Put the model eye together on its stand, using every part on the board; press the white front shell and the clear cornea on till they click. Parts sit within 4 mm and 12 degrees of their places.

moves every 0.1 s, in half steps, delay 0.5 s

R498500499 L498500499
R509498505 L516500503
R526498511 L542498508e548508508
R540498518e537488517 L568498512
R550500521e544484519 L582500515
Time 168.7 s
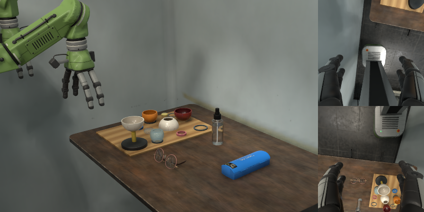C519 R437606579500600500435500576126t518426647i518574647m482574647r482426647e371570550 L371596637500600500565500424126t518574647i518426647m482426647r482574647e300558623

R550500521e544484519 L580498514
R542500519e537488517 L566500512
R525496513e524490510 L542496508
R507496504e508496503 L516498503
hold
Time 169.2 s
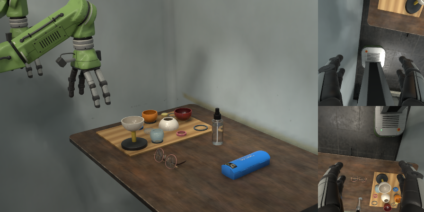C519 R442606581500600500435500576126t518426647i518574647m482574647r482426647e376569552 L379596638499600500565500424126t518574647i518426647m482426647r482574647e308559625

hold
hold
hold
hold
B504496499
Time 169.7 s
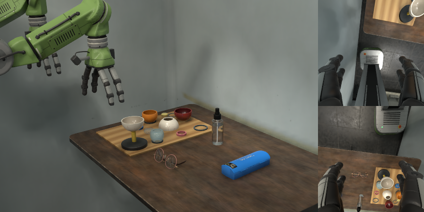C519 R451606585499600500435500576126t518426647i518574647m482574647r482426647e384566555 L394596641499600500565500424126t518574647i518426647m482426647r482574647e322558627

B510490497
B517483495
B523476493
B529469491
B535464489
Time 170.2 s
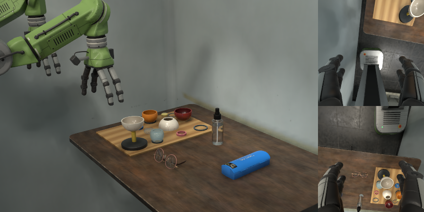C519 R451606585500600500435500576126t518426647i518574647m482574647r482426647e384566555 L394596641500600500565500424126t518574647i518426647m482426647r482574647e322558627

B540459488
B543455487
B546452487
B548450486
B550448485
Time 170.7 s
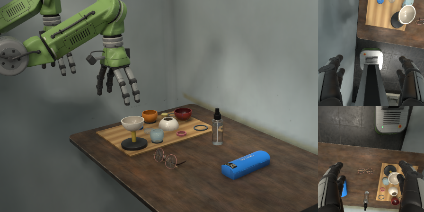C519 R467606581500600500437500577126t518426647i518574647m482574647r482426647e397566553 L411596638500600500564500423126t518574647i518426647m482426647r482574647e337558626

B550448484
L499498497 B549449485
B547450486
B545453487
B542457487
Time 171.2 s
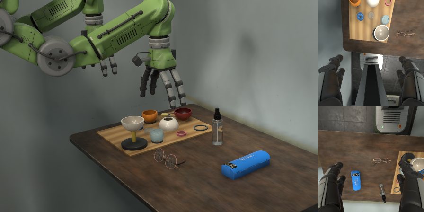C519 R501606570500600500441500580126t518426647i518574647m482574647r482426647e428566546 L448596630500600500560500420126t518574647i518426647m482426647r482574647e372558622

B538461488
B533466490
B527472492
B521479494
R493496502 B514486496
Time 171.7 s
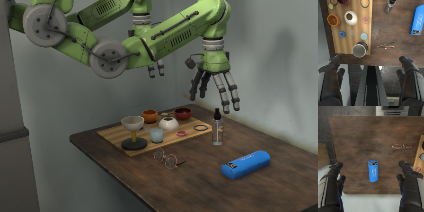C519 R537606556500600500445500583126t518426647i518574647m482574647r482426647e463566536 L487596619500600500555500417126t518574647i518426647m482426647r482574647e410558615

B507493498
hold
hold
hold
hold
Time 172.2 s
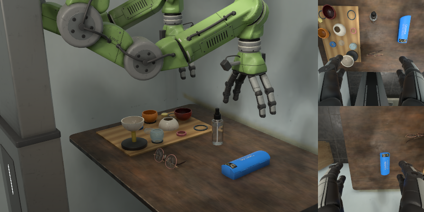C519 R556606548499600500447500585126t518426647i518574647m482574647r482426647e484566529 L508596612499600500553500415126t518574647i518426647m482426647r482574647e434558610

hold
R503502499 L503502499
R498512499e500512500 L498512499e500512500
R496526501e500528500 L496526501e500528500
R494538500e500540500 L494538500e500540500
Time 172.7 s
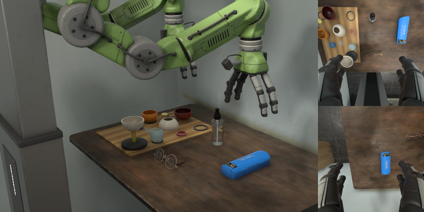C519 R557606548500600500448500585126t518426647i518574647m482574647r482426647e487566528 L509596612500600500553500415126t518574647i518426647m482426647r482574647e437558609

R496538501e500542500 L496538501e500542500
R498528499e502532501 L498530499e502532501
R500512500
hold
hold
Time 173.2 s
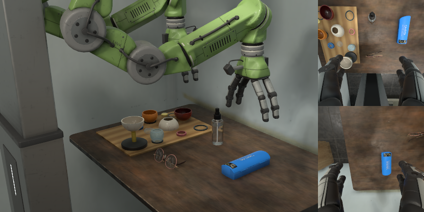C519 R558610547500600500448500585126t518426647i518574647m482574647r482426647e487568528 L510600612500600500553500415126t518574647i518426647m482426647r482574647e437561609

L496500501
hold
hold
hold
hold
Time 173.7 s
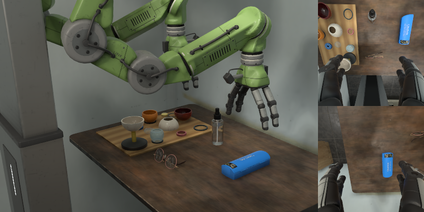C519 R558615547500600500448500585126t518426647i518574647m482574647r482426647e487575528 L510605611500600500553500415126t518574647i518426647m482426647r482574647e437567609

hold
hold
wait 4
L500512519t500497500i500504500m500504500r500496500
L503524541t500491500i500509500m500509500r500491500
L503538565t500488500i500512500m500512500r500488500e502514511
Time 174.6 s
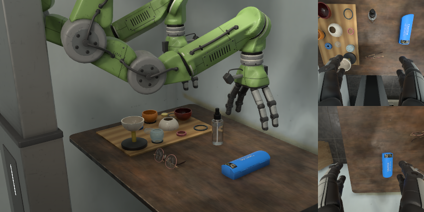C519 R558615547500600500448500585126t518426647i518574647m482574647r482426647e487575528 L510605612500600500553500415126t518574647i518426647m482426647r482574647e437567609

L505546578t500490500i500511500m500511500r500489500e504512514
L505552586t500493500i500511500m500511500r500489500
L506552589501498498500t500494500i500511500m500511500r500489500
L506554589t500495500i500511500m500511500r500489500
L506554589503496499500t500494500i500504500m500504500r500496500
L508554589503496499500t500493500i500504500m500504500r500496500
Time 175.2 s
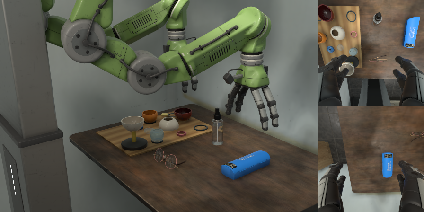C519 R558615547500600500448500585126t518426647i518574647m482574647r482426647e487575528 L511611621499600500553500415109t518563647i518437647m482437647r482563647e438569611

L508552589t500492500i500503500m500503500r500497500
L505554590503498499500t500494500i500516499m500516499r500484499
L505554590503496499500t500502500i500501500m500501500r500499500
L508554589t500501500i500501500m500501500r500499500
L508552589501496498500t500499500i500494500m500494500r500506500
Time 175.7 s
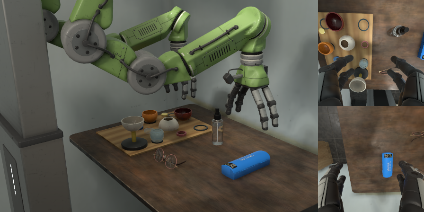C519 R558615548500600500448500585126t518426647i518574647m482574647r482426647e487575528 L513625644499600499554500416086t518553647i518451647m482451647r482549647e441574616

L506552587
L505550584503498497500
L504544575503498497500
L505538565
L503530552
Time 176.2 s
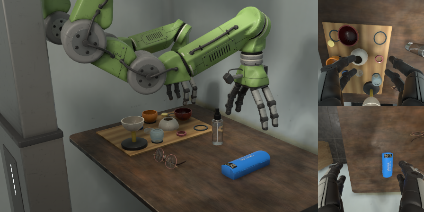C519 R558615548500600500448500585126t518426647i518574647m482574647r482426647e487575528 L515640667499600499556500417075t518549647i518457647m482457647r482543647e449577626

L502522539
L501510522
L500502506
hold
hold
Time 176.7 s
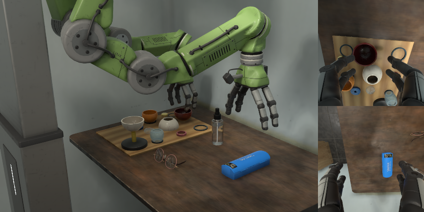C519 R558615548500600500448500585126t518426647i518574647m482574647r482426647e487575528 L516652687500600499558499419076t518546647i518454647m482454647r482546647e457575638

hold
hold
hold
L496498499
hold
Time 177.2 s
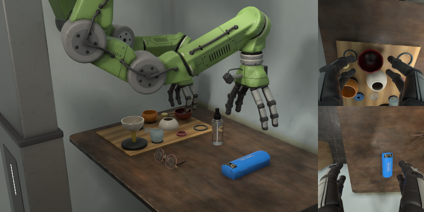C519 R558615548500600500448500585126t518426647i518574647m482574647r482426647e487575528 L517654691500600500558500419076t518546647i518454647m482454647r482546647e460574642

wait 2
L498514499
L498530499
L498534499
L497524501
L496514499
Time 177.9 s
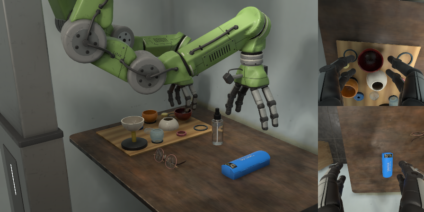C519 R558615548500600500448500585126t518426647i518574647m482574647r482426647e487575528 L516654691500600500558500419076t518546647i518454647m482454647r482546647e459574642

hold
hold
hold
hold
Lt500498500i500503499m500503499r500497499
